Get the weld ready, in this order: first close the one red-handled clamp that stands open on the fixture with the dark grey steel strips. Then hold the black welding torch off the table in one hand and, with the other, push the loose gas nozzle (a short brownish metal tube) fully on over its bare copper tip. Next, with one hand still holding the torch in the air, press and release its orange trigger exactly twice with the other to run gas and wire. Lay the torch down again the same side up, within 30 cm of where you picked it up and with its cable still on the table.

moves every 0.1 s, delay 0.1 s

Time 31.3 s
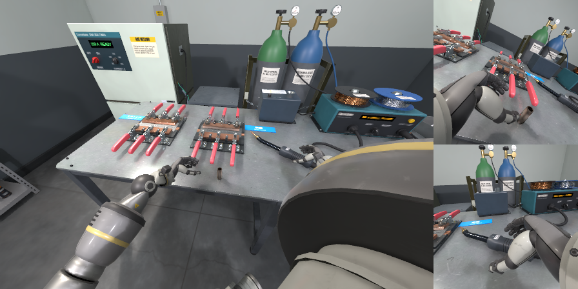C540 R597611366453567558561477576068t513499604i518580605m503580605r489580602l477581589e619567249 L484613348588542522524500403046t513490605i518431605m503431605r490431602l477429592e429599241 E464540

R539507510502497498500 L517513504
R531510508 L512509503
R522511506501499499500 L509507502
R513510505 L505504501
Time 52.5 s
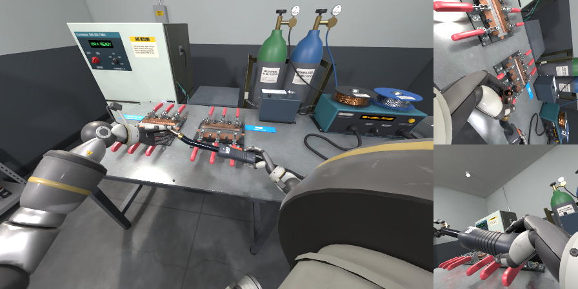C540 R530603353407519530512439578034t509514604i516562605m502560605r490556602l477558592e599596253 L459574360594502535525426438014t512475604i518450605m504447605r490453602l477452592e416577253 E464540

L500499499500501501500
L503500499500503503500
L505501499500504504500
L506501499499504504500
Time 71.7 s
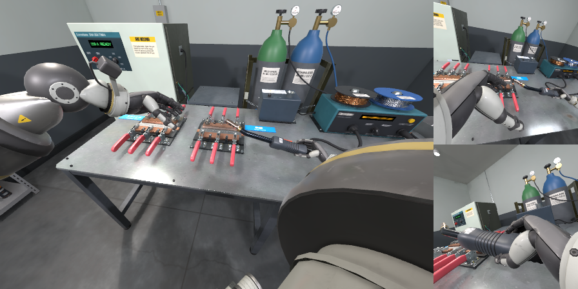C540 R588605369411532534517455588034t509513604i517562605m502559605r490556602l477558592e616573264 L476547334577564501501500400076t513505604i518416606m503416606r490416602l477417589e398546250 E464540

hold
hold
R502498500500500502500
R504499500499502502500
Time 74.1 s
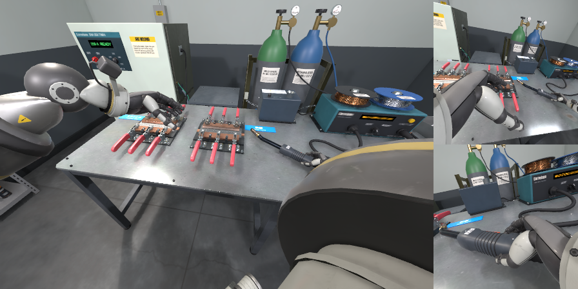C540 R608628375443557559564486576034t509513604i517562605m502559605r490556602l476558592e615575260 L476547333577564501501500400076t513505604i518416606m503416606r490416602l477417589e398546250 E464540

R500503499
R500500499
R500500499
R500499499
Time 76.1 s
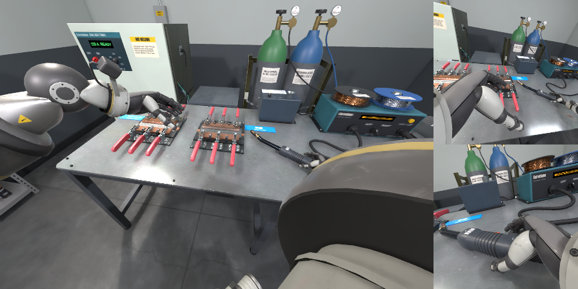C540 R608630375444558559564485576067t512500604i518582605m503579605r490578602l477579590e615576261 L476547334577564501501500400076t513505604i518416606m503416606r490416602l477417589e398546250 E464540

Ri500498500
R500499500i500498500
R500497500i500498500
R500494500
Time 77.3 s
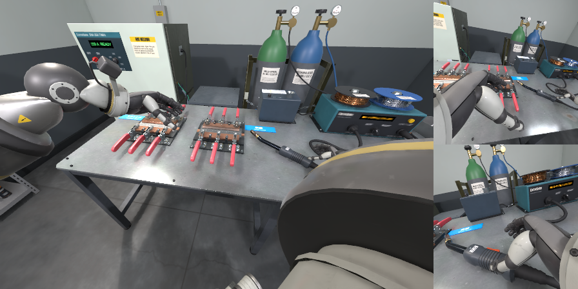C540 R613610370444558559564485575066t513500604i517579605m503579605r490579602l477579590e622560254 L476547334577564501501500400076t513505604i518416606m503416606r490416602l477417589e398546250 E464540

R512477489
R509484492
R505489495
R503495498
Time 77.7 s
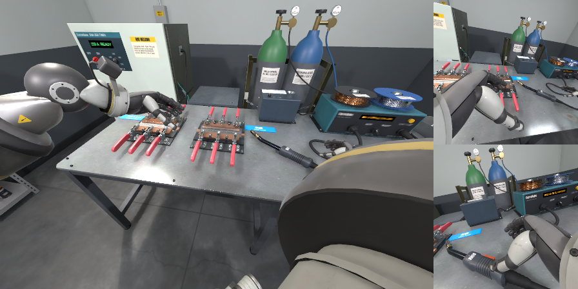C540 R617602366444558559564485575066t513500604i517579605m503579605r490579602l477579590e624552251 L476547334577564501501500400076t513505604i518416606m503416606r490416602l477417589e398546250 E464540

R501499500
hold
hold
hold
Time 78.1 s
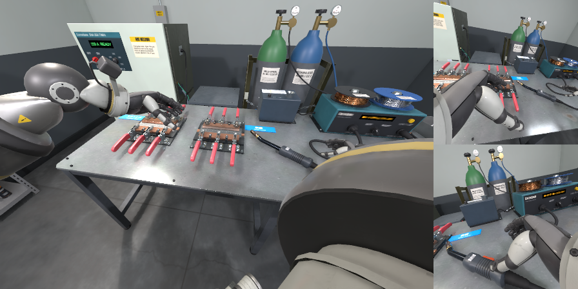C540 R617602366444558559564485575066t513500604i517579605m503579605r490579602l477579590e624552251 L476547334577564501501500400076t513505604i518416606m503416606r490416602l477417589e398546250 E464540

hold
R501501500
hold
hold
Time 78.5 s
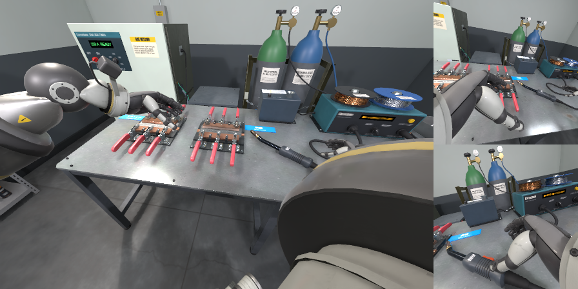C540 R618602366444558559564485575066t513500604i517579605m503579605r490579602l477579590e624552251 L476547334577564501501500400076t513505604i518416606m503416606r490416602l477417589e398546250 E464540

hold
hold
hold
hold
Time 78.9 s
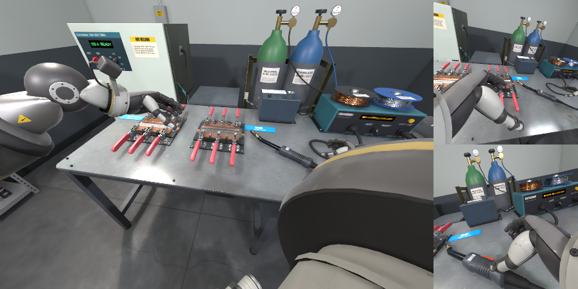C540 R618602366444558559564485575066t513500604i517579605m503579605r490579602l477579590e624552251 L476547334577564501501500400076t513505604i518416606m503416606r490416602l477417589e398546250 E464540

hold
hold
hold
hold
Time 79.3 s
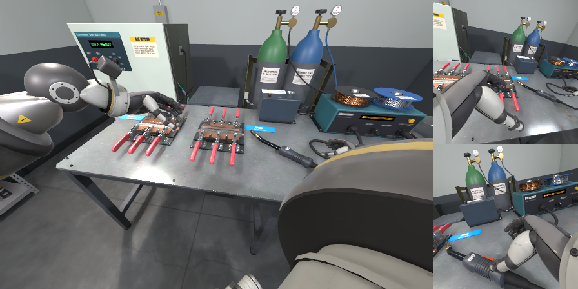C540 R617602366444558559564485575066t513500604i517579605m503579605r490579602l477579590e624552251 L476547334577564501501500400076t513505604i518416606m503416606r490416602l477417589e398546250 E464540

hold
hold
hold
hold
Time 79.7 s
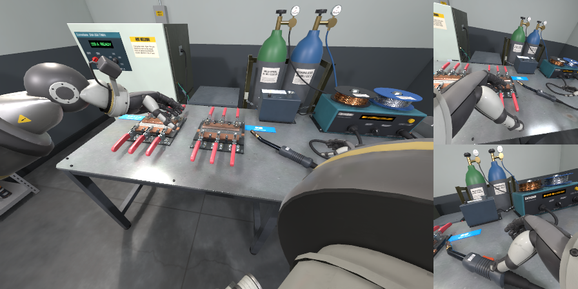C540 R618602366444558559564485575066t513500604i517579605m503579605r490579602l477579590e624552251 L476547334577564501501500400076t513505604i518416606m503416606r490416602l477417589e398546250 E464540

hold
hold
hold
hold
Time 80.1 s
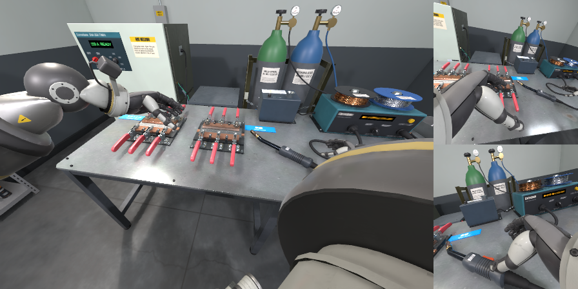C540 R618602366444558559564485575066t513500604i517579605m503579605r490579602l477579590e624552251 L476547334577564501501500400076t513505604i518416606m503416606r490416602l477417589e398546250 E464540

done
